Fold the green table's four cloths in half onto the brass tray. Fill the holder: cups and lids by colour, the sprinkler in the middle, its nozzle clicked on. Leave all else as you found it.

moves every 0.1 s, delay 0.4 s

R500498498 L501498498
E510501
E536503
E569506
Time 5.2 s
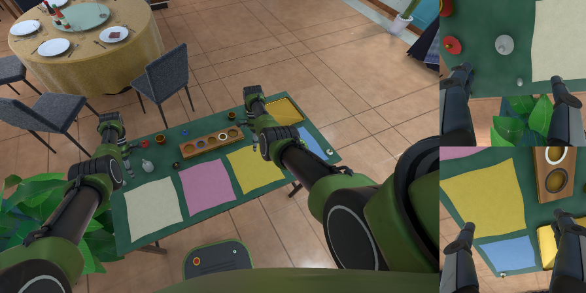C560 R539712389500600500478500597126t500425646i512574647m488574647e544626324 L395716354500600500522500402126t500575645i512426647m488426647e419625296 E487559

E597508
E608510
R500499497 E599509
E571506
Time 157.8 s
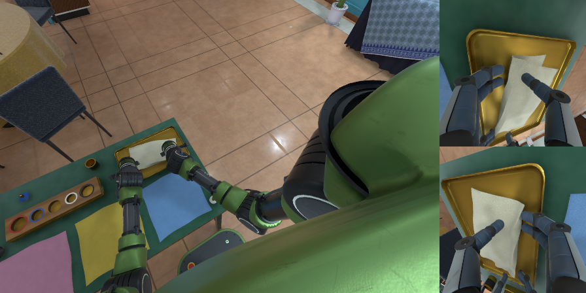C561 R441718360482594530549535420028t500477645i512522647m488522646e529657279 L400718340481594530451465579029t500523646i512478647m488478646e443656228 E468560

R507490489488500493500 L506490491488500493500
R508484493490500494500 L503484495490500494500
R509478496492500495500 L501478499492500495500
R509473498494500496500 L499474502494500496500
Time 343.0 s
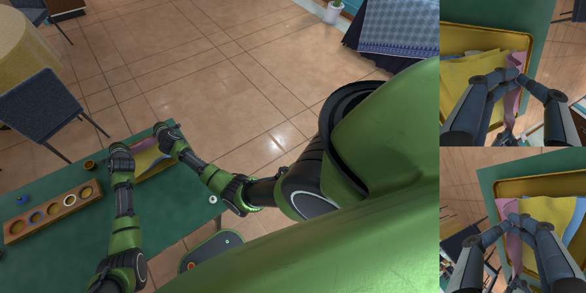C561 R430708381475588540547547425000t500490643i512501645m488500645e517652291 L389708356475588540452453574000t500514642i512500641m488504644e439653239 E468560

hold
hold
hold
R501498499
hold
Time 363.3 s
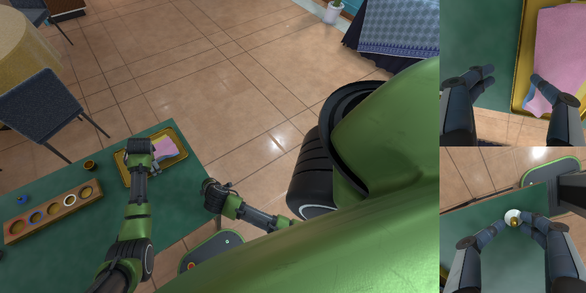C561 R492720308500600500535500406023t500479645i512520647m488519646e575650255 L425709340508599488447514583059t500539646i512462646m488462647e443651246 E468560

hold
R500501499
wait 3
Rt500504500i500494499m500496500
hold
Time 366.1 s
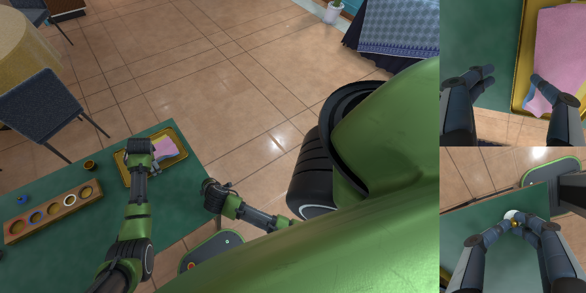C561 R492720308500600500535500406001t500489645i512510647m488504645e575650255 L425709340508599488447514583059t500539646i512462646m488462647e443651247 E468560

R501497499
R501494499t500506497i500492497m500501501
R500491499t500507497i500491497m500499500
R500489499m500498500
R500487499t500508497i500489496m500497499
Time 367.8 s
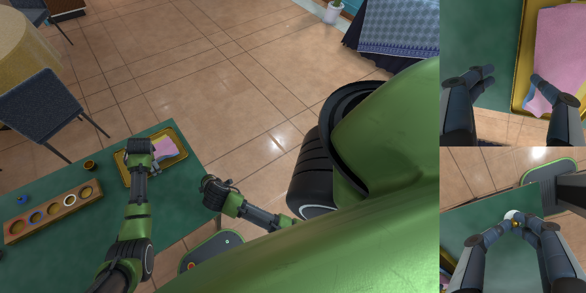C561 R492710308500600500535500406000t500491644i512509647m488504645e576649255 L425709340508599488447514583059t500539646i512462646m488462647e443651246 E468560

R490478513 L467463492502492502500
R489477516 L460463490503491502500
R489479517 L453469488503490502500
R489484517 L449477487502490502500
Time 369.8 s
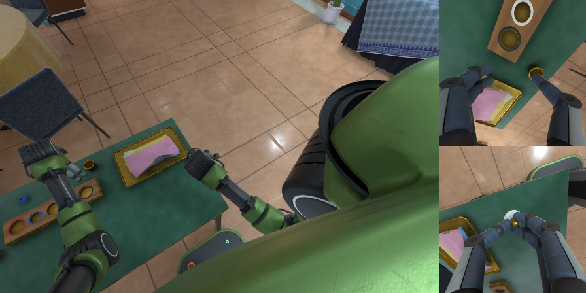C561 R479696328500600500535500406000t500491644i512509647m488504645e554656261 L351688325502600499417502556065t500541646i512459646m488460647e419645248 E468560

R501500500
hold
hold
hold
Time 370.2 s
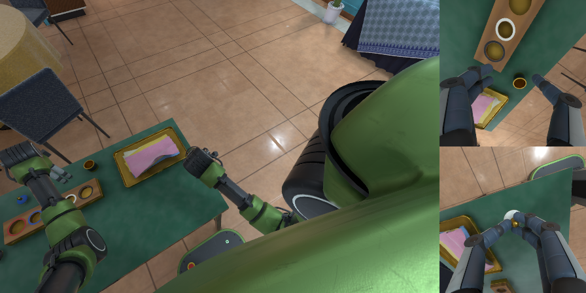C561 R478696330500600500535500406000t500491644i512509647m488504645e553657263 L339688323501600500414501552065t500541646i512459646m488460647e413642250 E468560

hold
hold
L502499500
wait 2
L501499500
hold
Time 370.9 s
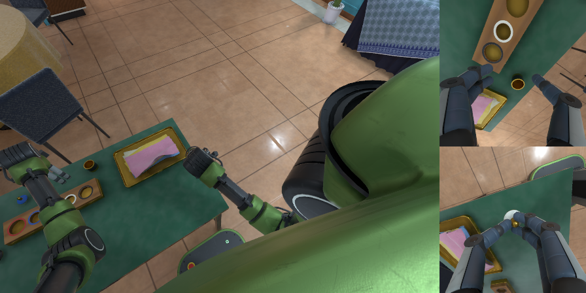C561 R478696330500600500535500406000t500491644i512509647m488504645e552657263 L338688322500600500414500551065t500541646i512459646m488460647e412641250 E468560

hold
B500501500
B500506500
B500513500
B501520500
B501526500
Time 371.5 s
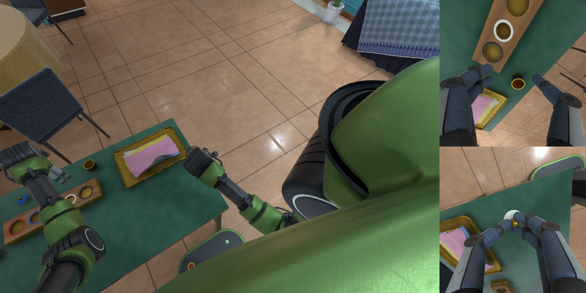C561 R478696330500600500535500406000t500491644i512509647m488504645e552657263 L338688323500600500414500551065t500541646i512459646m488460647e412641251 E468560

B501532500
B500538501
B501543501
B501548500
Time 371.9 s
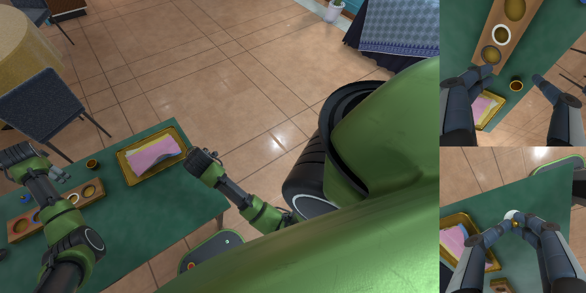C561 R477696329500600500535500406000t500491644i512509647m488504645e551657262 L337687322500600500414500551065t500541646i512459646m488460647e410641250 E468560

B501553500
B501557501
B502561501
B502564501
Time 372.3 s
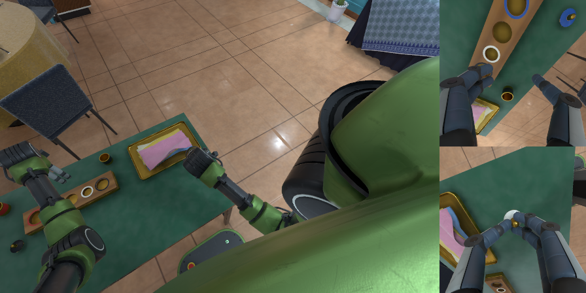C561 R478696329500600500535500406000t500491644i512509647m488504645e552657262 L338687322500600500414500551065t500541646i512459646m488460647e411641250 E468560

B502566501
R500499499 B501568501
B501569500
B502570500
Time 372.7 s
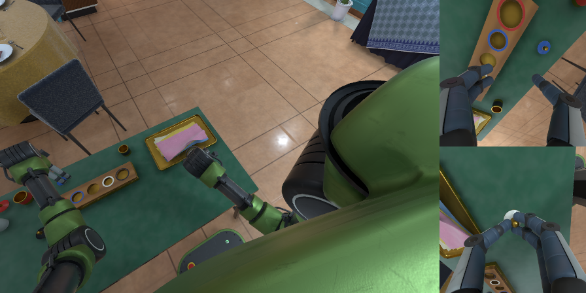C561 R478696330500600500535500406000t500491644i512509647m488504645e552657262 L338687323500600500414500551065t500541646i512459646m488460647e411641250 E468560

B502569501
B501568501
B501567501
B502565501
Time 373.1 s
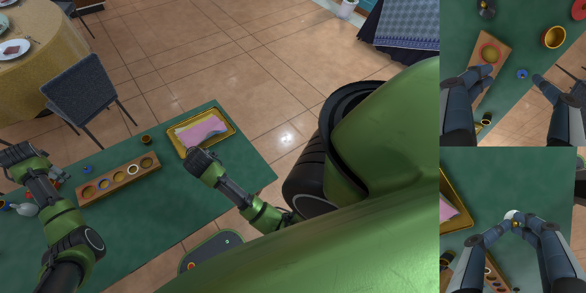C561 R478696330500600500535500406000t500491644i512509647m488504645e549657260 L338688323500600500414500551065t500541646i512459646m488460647e409641248 E468560

B502562500
B501558500
B501554501
B501550501
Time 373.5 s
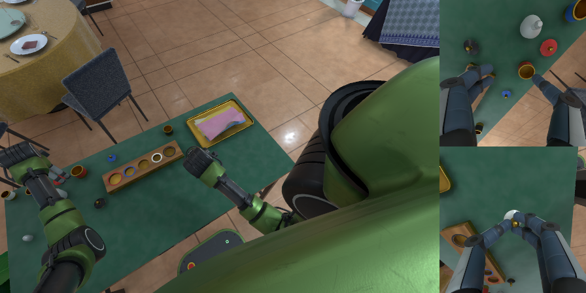C561 R478696330500600500535500406000t500491644i512509647m488504645e553657263 L338688323500600500414500551065t500541646i512459646m488460647e412641251 E468560

B501545500
B501540500
B501534501
B501528500
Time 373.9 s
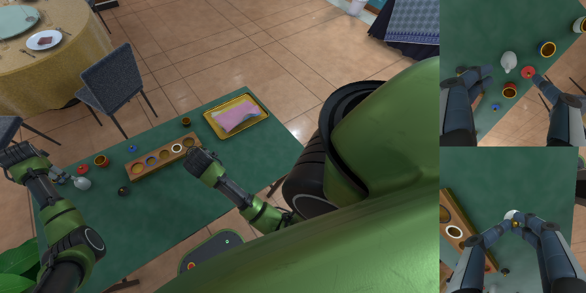C561 R478696330500600500535500406000t500491644i512509647m488504645e553657263 L338688323500600500414500551065t500541646i512459646m488460647e413641251 E468560

B501521500
B500515500
B500508500
hold
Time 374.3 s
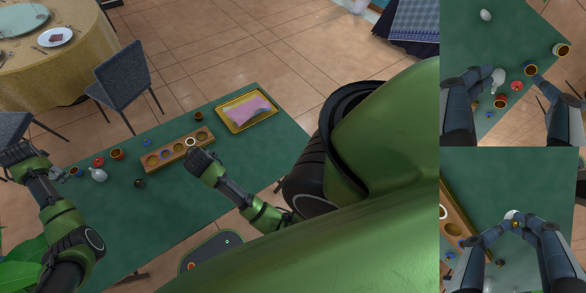C561 R478696330500600500535500406000t500491644i512509647m488504645e553657263 L339688323500600500414500551065t500541646i512459646m488460647e413641251 E468560

hold
hold
hold
hold
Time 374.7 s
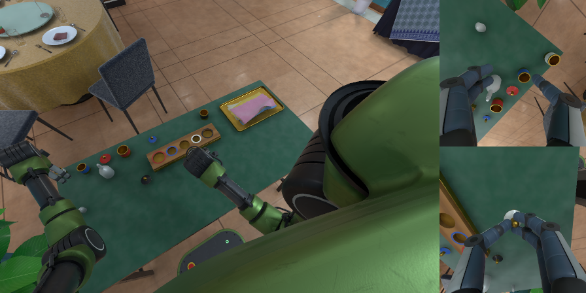C561 R478696330500600500535500406000t500491644i512509647m488504645e553657263 L339688323500600500414500551065t500541646i512459646m488460647e413641251 E468560

E502500
E517496
E545489
E577480
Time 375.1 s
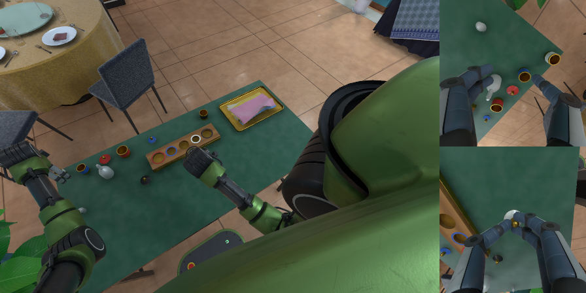C561 R478696330500600500535500406000t500491644i512509647m488504645e552657262 L338688323500600500414500551065t500541646i512459646m488460647e411641250 E468560

E600475
E602474
E584479
hold
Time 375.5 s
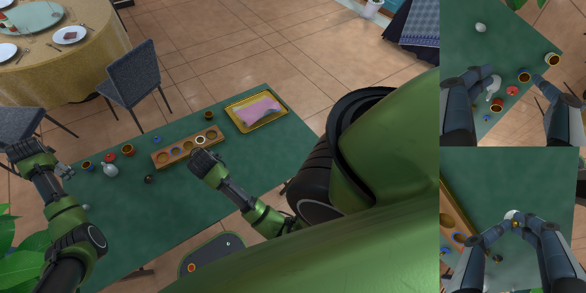C560 R484696331500600500529500404000t500491644i512509647m488504645e554657259 L344688333500600500418500557065t500541646i512459646m488460647e413642256 E472559

hold
hold
hold
hold
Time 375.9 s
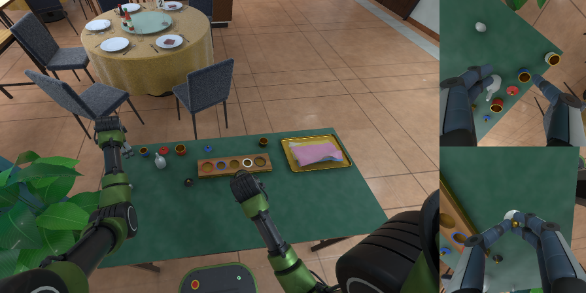C554 R525698328500600500488500401000t500491644i512509647m488504645e561659234 L398690385500600500447500585065t500541646i512459646m488460647e430644287 E495553

hold
hold
hold
hold
Re499504502 Le500503502
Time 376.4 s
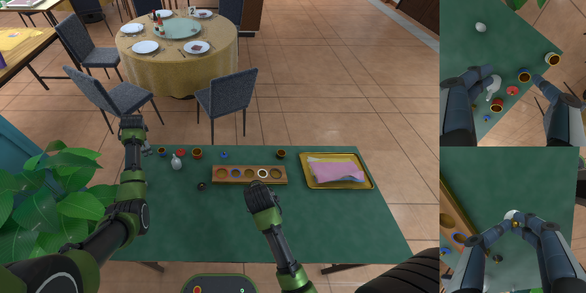C553 R533698325500600500480500402000t500491644i512509647m488504645e561659229 L411690393500600500455500589065t500541646i512459646m488460647e435644293 E500552

Re499508503 Le500506502
R500498499e498511504 L500498499e500509503
Re498513504 Le500511503
Re498516505 Le499513503
Re497519506 Le499515504
Re497521507 Le499517505
Re496523509 Le499518505
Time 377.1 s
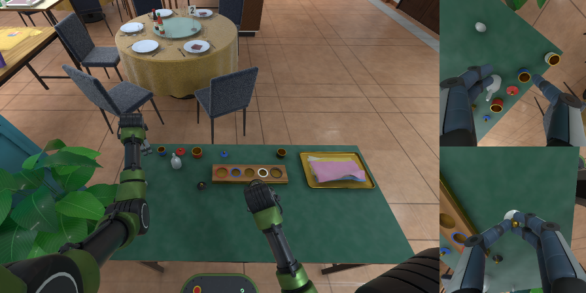C553 R533696325500600500480500402000t500491644i512509647m488504645e561659229 L411688393500600500454500589065t500541646i512459646m488460647e435644293 E500552

Re496525510 L501498499e499520506
Re496527511 Le499521507
Re495528512 Le499521508
Re495528513 Le499521508
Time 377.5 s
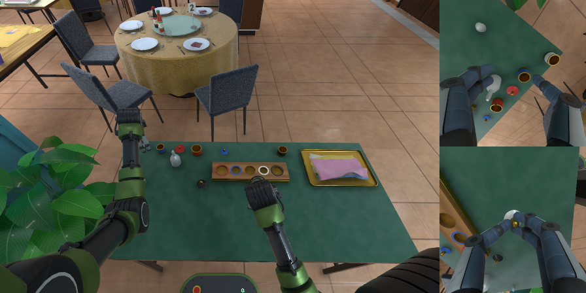C553 R533690325500600500480500402000t500491644i512509647m488504645e560659230 L411682393500600500454500589065t500541646i512459646m488460647e435643294 E500552

Re494528514 Le499520508
Re494528515 Le498520509
Re493528517 Le498520509
Re493528517 Le498520510
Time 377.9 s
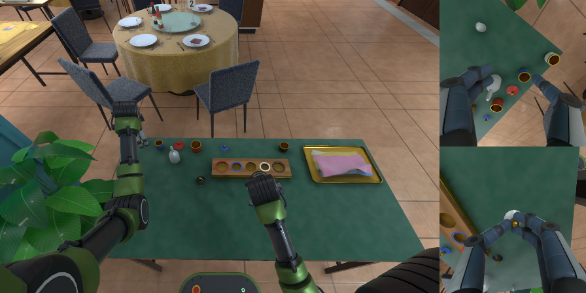C553 R533681325500600500480500402000t500491644i512509647m488504645e559659233 L411673393500600500454500589065t500541646i512459646m488460647e435641295 E500552

Re493528518 Le498519510
Re492527519 Le498519510
Re492527520 L500499499e498518510
Re492526521 Le498518510
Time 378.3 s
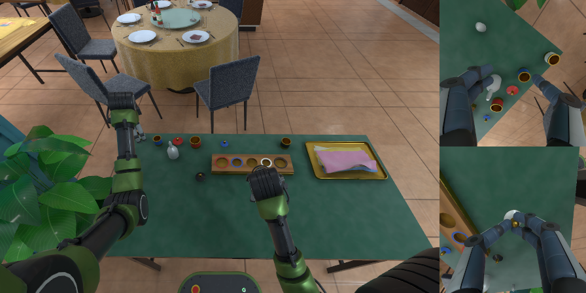C553 R533672325500600500480500402000t500491644i512509647m488504645e557659238 L411664393500600500455500589065t500541646i512459646m488460647e434639298 E500552

Re492524521 Le498517510
Re493521519 Le498514509
Re494517517 L501499499e499511508
R501500499e495514514 L501500499e499509507
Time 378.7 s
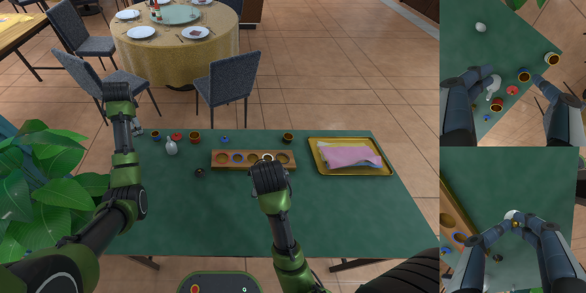C553 R533663325500600500480500402000t500491644i512509647m488504645e555659243 L411655393500600500455500589065t500541646i512459646m488460647e434637301 E500552

Re496511512 Le499507506
R501501499
Re497506507 Le499504503
hold
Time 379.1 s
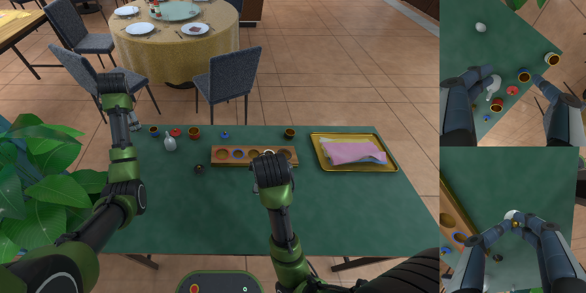C553 R533655325500600500480500402000t500491644i512509647m488504645e553659249 L411647393500600500454500589065t500541646i512459646m488460647e433635304 E500552

R500500499
hold
hold
R508500502500502500500 L497500504t500495500i500505500m500505500
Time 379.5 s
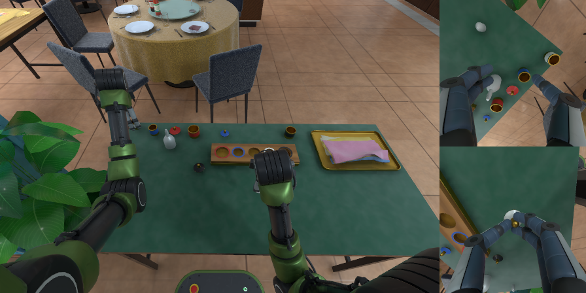C553 R533652325500600500480500402000t500491644i512509647m488504645e552659252 L411644393500600500455500589065t500541646i512459646m488460647e433634305 E500552

R518500506500504500500 L493501510
R529500511500507500500 L489503518500499500500t500495500i500505500m500505500
R537501515500510500500 L486505522t500495499i500504500m500504500
R542501517500511500500 L485506524500498500500t500499500i500502500m500501500
R544500518500511500500 L484507524
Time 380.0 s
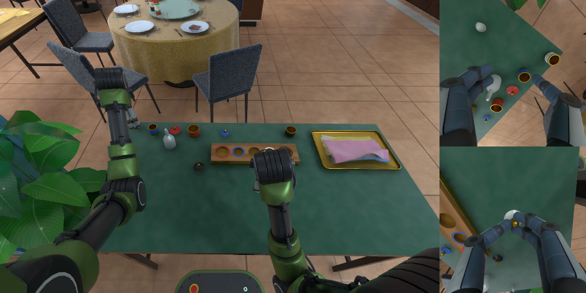C553 R534652325500600500480500402000t500491644i512509647m488504645e551660253 L411644393500600500455500589064t500541646i512460646m488460647e433634305 E500552

R545500518500511500500 L485508523501498500500
R545500519500511500500 L486509522
R544500519501511499500 L488510520501498501500
R544501520501511499500 L489511519
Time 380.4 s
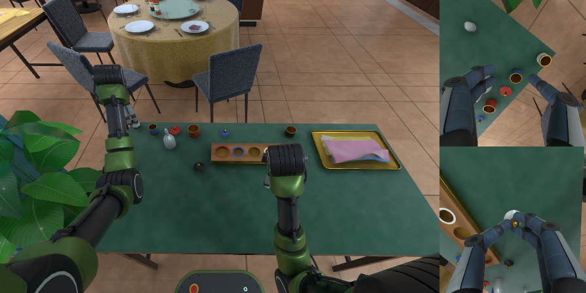C553 R545652330500600500470500405000t500491644i512509647m488504645e553659255 L407646400501600499454501589053t500535645i512465646m488465647e431629309 E500552

R544501520501511499500 L490511517501498501500
R544501520500511500500 L491511516
R543501520500511500500 L492513515
R543502520500510499500 L493514514
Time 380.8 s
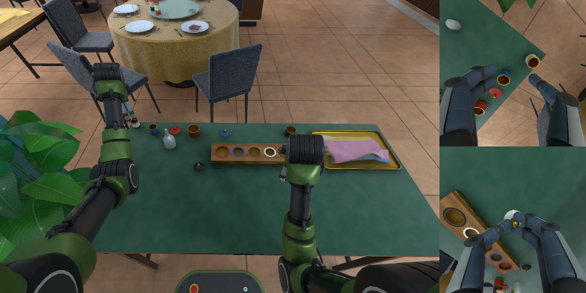C553 R560652337499600499458499409000t500491644i512509647m488504645e555658261 L401649408501600500452501588054t500536646i512465646m488465647e428623314 E500552

R542502521501510499500 L494517512
R542502521501509499500 L494518511
R539502520500509500500 L495518509
R535502519500508500500 L496517508
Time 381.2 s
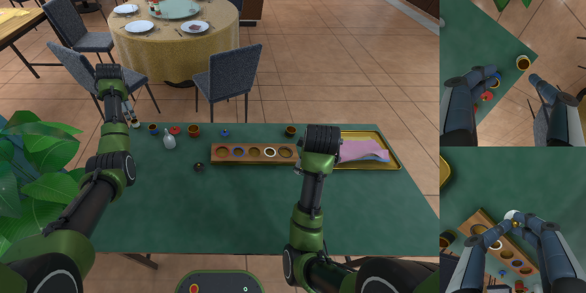C553 R574653344499600499447499415000t500491644i512509647m488504645e559657267 L398653414500600500450500587054t500536646i512465646m488465647e427618317 E500552

R527502514500506499500 L497513505
R520501510501504499500 L498510502
R511500505 L499504500
hold
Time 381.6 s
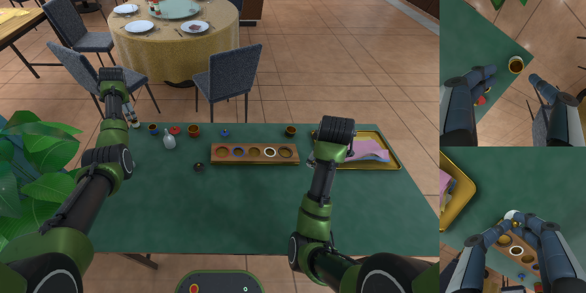C553 R588654351500600500438499422000t500491644i512509647m488504645e563654274 L396659418500600500450500587054t500536646i512465646m488465647e426614319 E500552

hold
hold
R500500499 L501504499t500497500i500503500m500503500
L501510499t500496500
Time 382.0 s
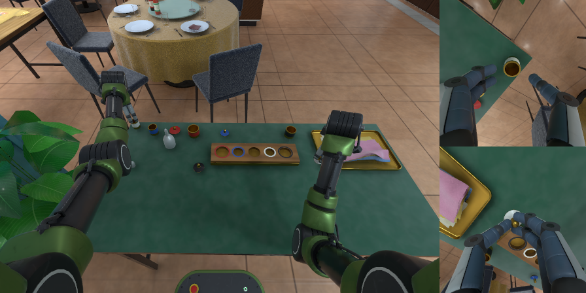C553 R596655356500600500433500425000t500491644i512509647m488504645e566653277 L395664420500600500450500587054t500536646i512465646m488465647e425612320 E500552

L501515499t500498500
L500518499t500495499i500504499m500504499
L500518498500500499500t500500499i500501500m500501500
L500517498t500501500
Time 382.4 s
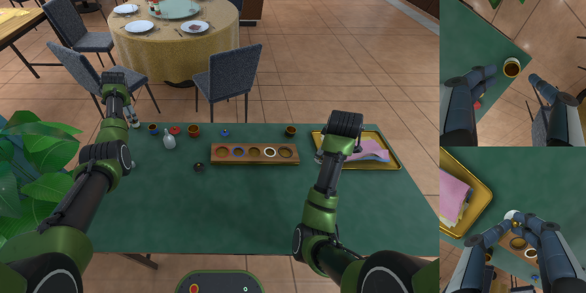C553 R596655356500600500433500426000t500491644i512509647m488504645e566653277 L395665420500600500450500587052t500535646i512466646m488466647e425612320 E500552

L501513498i500499501
L501510498500499500500
hold
hold
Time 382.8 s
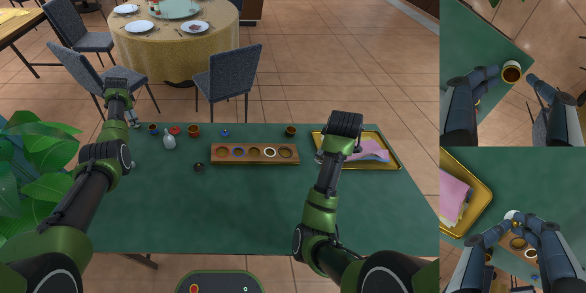C553 R596655356500600500433500426000t500491644i512509647m488504645e566653277 L395671420500600500450500587046t500532645i512469646m488469646e425611321 E500552

hold
L500499498
hold
hold
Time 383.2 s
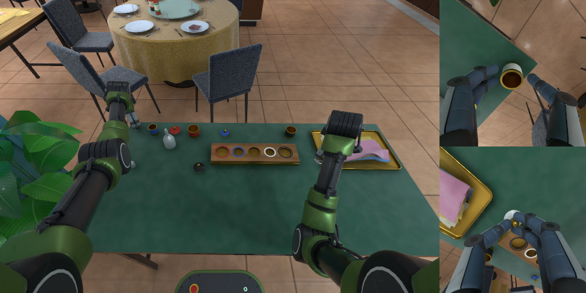C553 R596655356500600500433500425000t500491644i512509647m488504645e566653277 L395674420500600500450500586048t500534645i512468647m488468647e425611321 E500552

hold
hold
hold
L500498497
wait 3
L500499499
hold
Lt500495500i500506500m500505500
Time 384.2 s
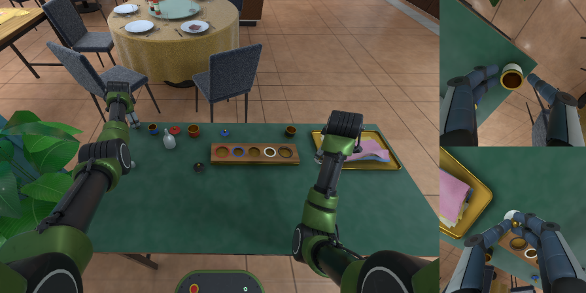C553 R596655356500600500433500425000t500491644i512509647m488504645e566653277 L395674420500600500449500586048t500534645i512468647m488468647e425611321 E500552

hold
Lt500495500m500505500
Lt500495500i500506500m500505500
Lt500495500i500506500m500505500
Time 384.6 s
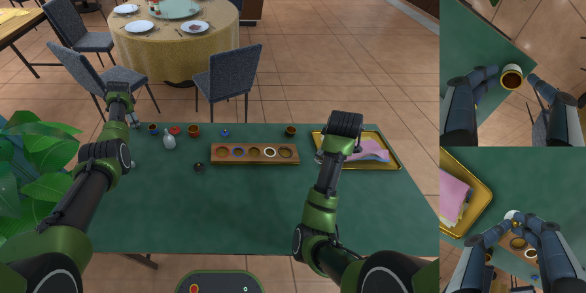C553 R596655356500600500433500425000t500491644i512509647m488504645e566653277 L395674420500600500449500586048t500533645i512468647m488468647e425611321 E500552

Lt500495500i500506500m500505500
Lt500495500i500506500m500505500
Lt500501500i500501500m500502500
Lt500496499i500504499m500503499
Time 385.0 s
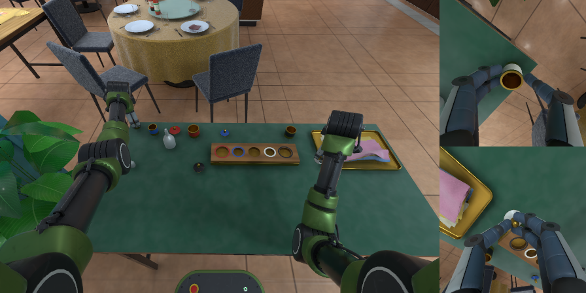C553 R596655356500600500433500425000t500491644i512509647m488504645e566653277 L395674420500600500449500586035t500527645i512475647m488474647e425611321 E500552

Lt500492497i500507497m500506498
Lt500488496i500509497m500508497
hold
Li500509497m500508498
hold
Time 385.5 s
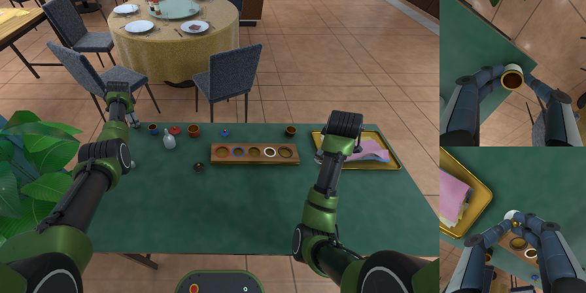C553 R596655356500600500433500425000t500491644i512509647m488504645e566653277 L395674420500600500449500586030t500525646i512478647m488477647e425611321 E500552

hold
L501487498500501500500
L503475497
L512463493500502501500
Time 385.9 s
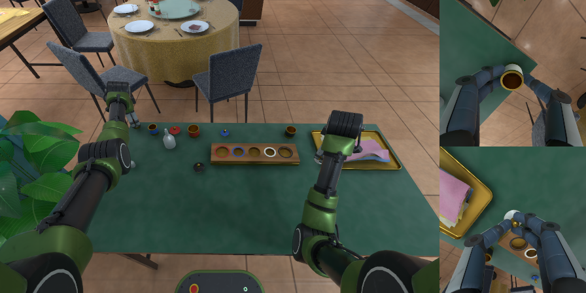C553 R596655356500600500433500425000t500491644i512509647m488504645e566653277 L395674420500600500449500586028t500523645i512479647m488478646e425611321 E500552

L525459488500502501500
L541466486500505500500
L553477487500507500500
L560487489500509500500
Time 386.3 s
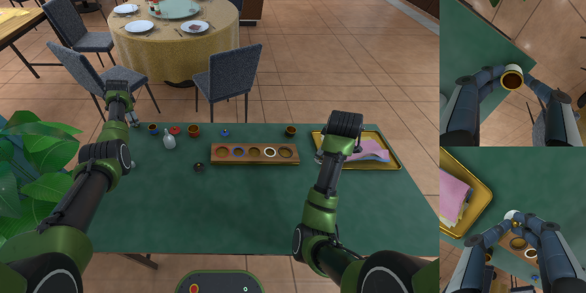C553 R596655356500600500433500425000t500491644i512509647m488504645e566653277 L395673420500600500450500587027t500523645i512479647m488478646e425611320 E500552

L563492491500509500500
L563495492499509500500
L563496493499509500500
L563497493499509500500
